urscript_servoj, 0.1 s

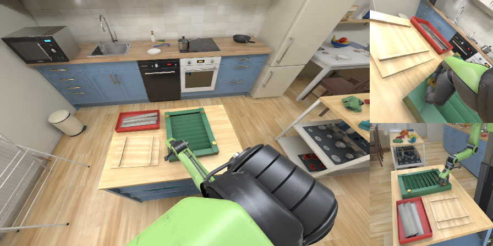R joints -4 3 95 -54 5, 465 -177 53, 0 0 -100, 100 -6 0, 12, tips 19 28 106, 17 67 108, 7 44 72, -10 41 64. Torso joints 920. Base. Head -35 52. Camera 112 -43 818, 51 -35 -79, -57 -82 0
servoj([-0.0692, 0.0465, 1.6563, -0.9423, 0.0788])
rq_move(222)
set_thumb([0.019, 0.028, 0.106])
set_index([0.017, 0.067, 0.108])
set_middle([0.007, 0.044, 0.072])
set_ring([-0.010, 0.041, 0.064])
set_torso([0.920])
set_base([0.000, 0.000, 0.0000])
set_head([-0.6093, 0.9061])

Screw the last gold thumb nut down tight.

servoj([-0.0683, 0.0475, 1.6560, -0.9428, 0.0794])
rq_move(216)
set_thumb([0.013, 0.027, 0.106])
set_index([0.023, 0.069, 0.108])
set_ring([-0.010, 0.041, 0.063])
set_base([0.000, 0.000, -0.0003])
set_head([-0.6082, 0.9060])
